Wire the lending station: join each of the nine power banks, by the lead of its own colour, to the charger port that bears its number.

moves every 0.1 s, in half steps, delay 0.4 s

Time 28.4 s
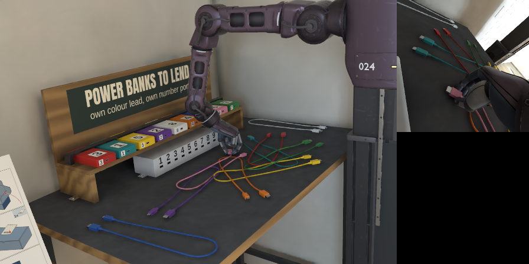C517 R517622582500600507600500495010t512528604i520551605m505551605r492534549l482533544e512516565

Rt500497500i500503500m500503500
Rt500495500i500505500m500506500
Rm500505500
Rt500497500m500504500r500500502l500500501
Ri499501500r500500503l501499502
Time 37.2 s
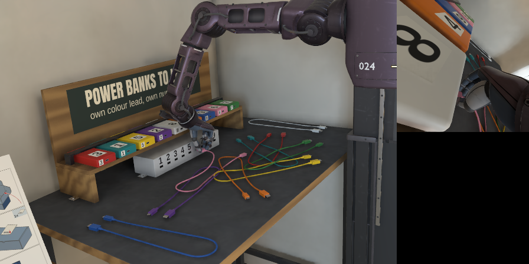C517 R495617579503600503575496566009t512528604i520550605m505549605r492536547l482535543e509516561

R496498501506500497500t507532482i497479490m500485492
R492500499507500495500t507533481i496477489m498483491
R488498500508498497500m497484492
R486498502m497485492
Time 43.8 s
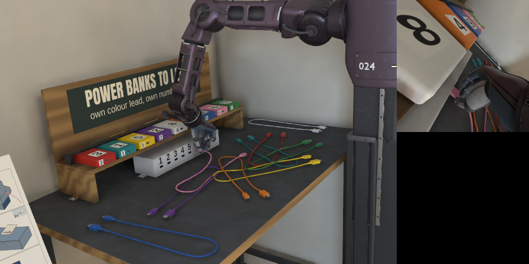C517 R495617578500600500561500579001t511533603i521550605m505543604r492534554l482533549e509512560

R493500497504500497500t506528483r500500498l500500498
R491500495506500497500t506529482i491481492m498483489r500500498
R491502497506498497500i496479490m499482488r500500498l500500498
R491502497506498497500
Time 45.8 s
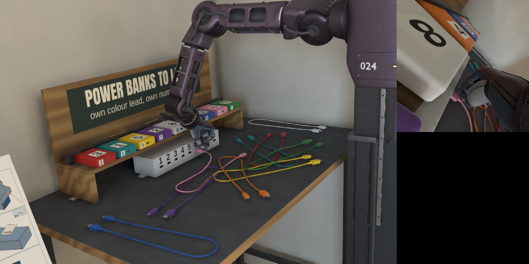C517 R495616579505600507561491579000t509540601i519544605m505544607r491536548l482535544e509515561

R520468485498500500500t503507497i499497498m499492495
R532470473496500503500t503508497i499496498
R541472463495500505500
R548474456493500505500t502507497
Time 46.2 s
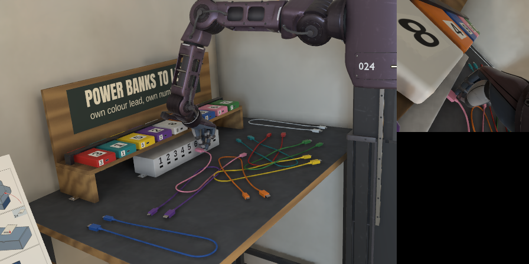C517 R496614579505600507560492579000t511539602i520541604m505543606r491536547l481535543e508511559

R544476459493500505500
R532482469494502503500
R518490483496502501500t502502500i499499500m500494497r500501498l500501499
R507496493498500500500t501498501i499501500m500497498r500500499l501500500
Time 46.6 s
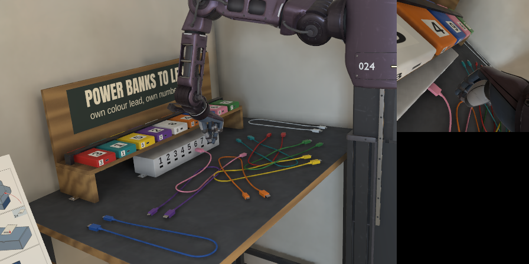C517 R504608572502600503560497580000t512540602i520541604m505543606r491536547l481535543e508501555

Rt502497500i500501500r500499501l501500501
Rt502498500r500498503l501499503
Rr500499503
R502496500r500499502l500499502
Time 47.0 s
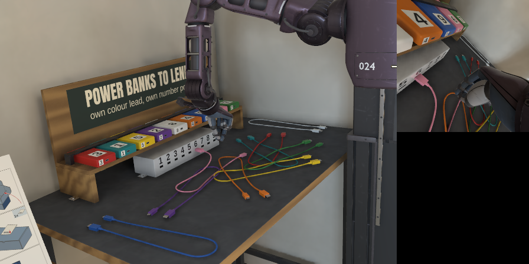C517 R509605568500600500561500579000t512539603i520542605m505543606r492537546l481535542e509497554

R502486500r500500502e497486496
R502470498e497472496
R502456498e500460498
R502448498i499499500e502450498
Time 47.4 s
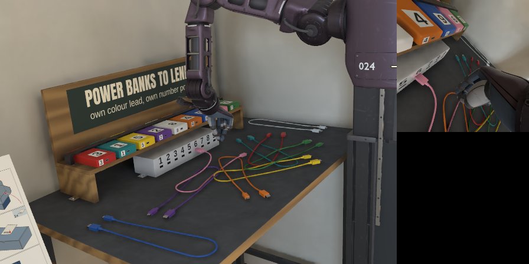C517 R509605568500600500561500579000t512537602i520543605m505543606r492535550l482534545e509497554

R502448498e502450500
R502454498e500456502
R502456500e500458502
R502458500e500460502
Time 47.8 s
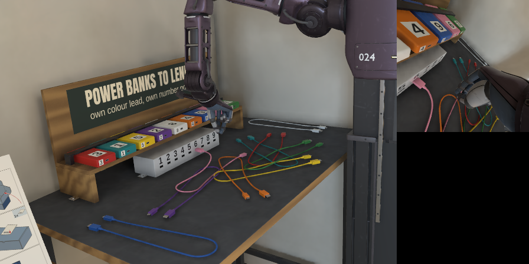C517 R509597568500600500561500579000t512537602i520543605m505543606r492535551l482534545e509488552

R502460498e500462502
R502462498e498464502
R502458498e498462500
R502454498t501500501e500458500
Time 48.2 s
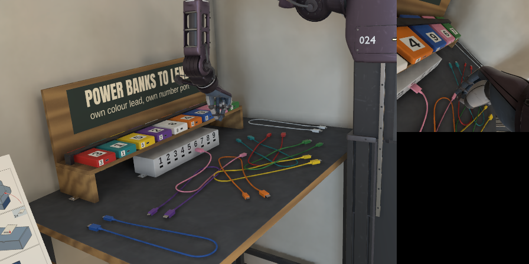C517 R509587568500600500561500579000t512537602i520543605m505543606r492535551l482534545e509478553

R502460498e500462502
R502470500e497474505
Re497488505
R500496498
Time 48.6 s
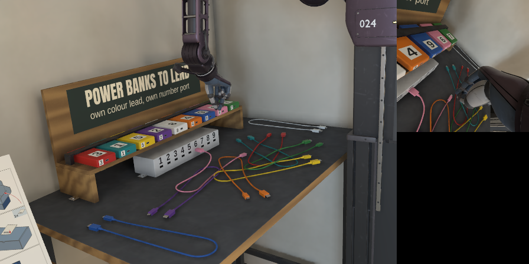C517 R509578568500600500561500579000t512537602i520543605m505543606r492535551l482534545e509469552

hold
hold
hold
R510502500500506500500
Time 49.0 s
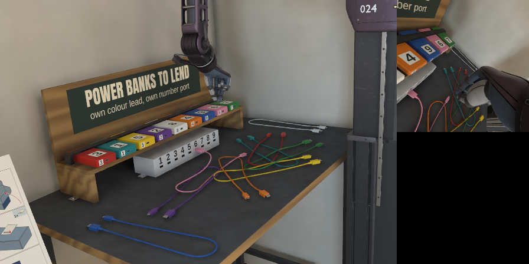C517 R509575568500600500561500579000t512537603i520543605m505543606r492535551l482534545e509466553

R519506503500512500500t501497500i500501500m500500499r500499501l501500501
R530512508500522500500t501491501i501507501m500507500r500499502l500500502
R540516512500530500500t501485501i501512500m500513500r500498503l500500503
R547518515500534500500t500487501i500512500r500499503
R551520514500536500500m500508500r500500502
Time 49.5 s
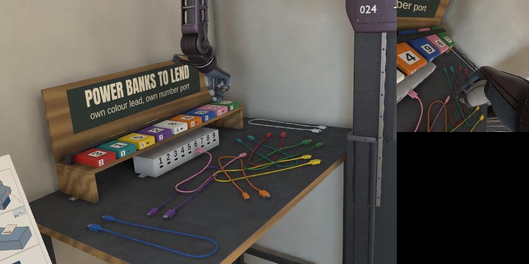C517 R510575568500600500563500578000t512537603i520543605m505543606r492535551l482534546e509466553

R551520514500536500500l500500501
R551520514500538500500i500501500r500500501
R551520514500536500500r500500501
R551520514500536500500l501499501
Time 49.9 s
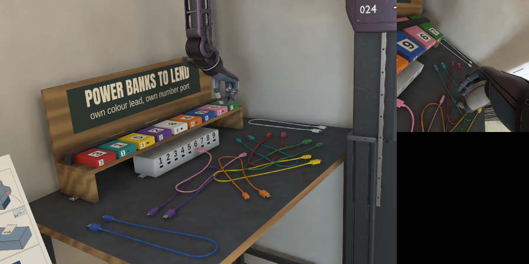C517 R518579571500600500578500562018t513524604i520555605m505555606r492533554l482534548e509470556

R551520514500538500500
R551522514500538500500
R551522514500536500500
R553520514500536500500
